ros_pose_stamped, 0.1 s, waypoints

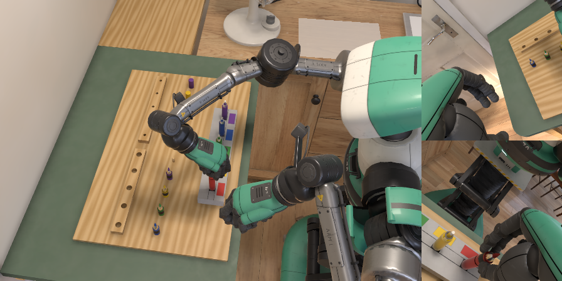R 486 47 120, 0 1 -100, -100 -6 0, 11, tips 15 32 125, 24 57 126, 7 58 126, -10 40 66, -21 39 59. L 381 248 280, 0 -1 -100, -99 -15 1, 42, tips 15 -18 124, 23 -75 125, 6 -75 125, -10 -40 66, -21 -39 59. Base. Camera 387 698 1121, 9 -59 -80, -99 -15 0
right_pose: {position: {x: 0.4863, y: 0.0470, z: 0.1202}, orientation: {x: -0.729, y: 0.684, z: 0.004, w: 0.004}}
right_gripper: {position: 0.0108}
right_thumb: {thumb_x: 0.0154, thumb_y: 0.0318, thumb_z: 0.1250}
right_index: {index_x: 0.0244, index_y: 0.0568, index_z: 0.1264}
right_middle: {middle_x: 0.0067, middle_y: 0.0585, middle_z: 0.1261}
right_ring: {ring_x: -0.0097, ring_y: 0.0402, ring_z: 0.0659}
right_little: {little_x: -0.0212, little_y: 0.0391, little_z: 0.0593}
left_pose: {position: {x: 0.3807, y: 0.2484, z: 0.2795}, orientation: {x: 0.757, y: -0.653, z: 0.002, w: 0.005}}
left_gripper: {position: 0.0418}
left_thumb: {thumb_x: 0.0151, thumb_y: -0.0181, thumb_z: 0.1243}
left_index: {index_x: 0.0234, index_y: -0.0748, index_z: 0.1255}
left_middle: {middle_x: 0.0063, middle_y: -0.0750, middle_z: 0.1252}
left_ring: {ring_x: -0.0103, ring_y: -0.0402, ring_z: 0.0663}
left_little: {little_x: -0.0213, little_y: -0.0395, little_z: 0.0591}
base: {forward: 0.0000, left: 0.0000, turn_left: 0.000}

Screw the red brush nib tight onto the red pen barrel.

right_pose: {position: {x: 0.4864, y: 0.0468, z: 0.1190}, orientation: {x: -0.723, y: 0.690, z: 0.004, w: 0.005}}
right_gripper: {position: 0.0000}
right_thumb: {thumb_x: 0.0154, thumb_y: 0.0388, thumb_z: 0.1220}
right_index: {index_x: 0.0234, index_y: 0.0538, index_z: 0.1244}
right_middle: {middle_x: 0.0057, middle_y: 0.0555, middle_z: 0.1241}
right_ring: {ring_x: -0.0097, ring_y: 0.0402, ring_z: 0.0649}
right_little: {little_x: -0.0210, little_y: 0.0397, little_z: 0.0586}
left_pose: {position: {x: 0.3811, y: 0.2486, z: 0.2787}, orientation: {x: 0.757, y: -0.653, z: 0.002, w: 0.005}}
left_thumb: {thumb_x: 0.0152, thumb_y: -0.0173, thumb_z: 0.1239}
left_index: {index_x: 0.0234, index_y: -0.0749, index_z: 0.1254}
left_middle: {middle_x: 0.0062, middle_y: -0.0750, middle_z: 0.1251}
left_ring: {ring_x: -0.0103, ring_y: -0.0403, ring_z: 0.0664}
left_little: {little_x: -0.0210, little_y: -0.0395, little_z: 0.0591}
base: {forward: 0.0002, left: 0.0001, turn_left: 0.000}
